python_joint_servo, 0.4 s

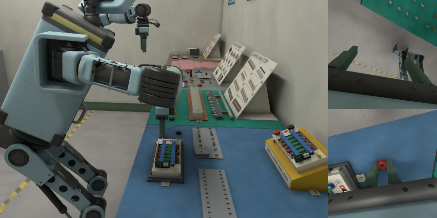R joints 114 45 -101 128 78 -80 -84, 382 -165 818, 0 2 -100, 20 98 2, 20. L joints 34 106 16 115 114 -101 29, 365 446 1071, 0 0 -100, 0 -100 0, 110. Torso joints 377. Base. Camera 220 -1155 1257, 16 93 -32, 99 -16 2
right.servo_j([1.992, 0.788, -1.757, 2.243, 1.364, -1.401, -1.459])
right.gripper.move(0.020)
left.servo_j([0.590, 1.858, 0.274, 2.015, 1.988, -1.755, 0.511])
left.gripper.move(0.110)
torso.move(0.377)
base.move(0.000, 0.000, 0.000)

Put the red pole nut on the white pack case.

right.servo_j([2.011, 0.799, -1.744, 2.255, 1.390, -1.414, -1.489])
right.gripper.move(0.014)
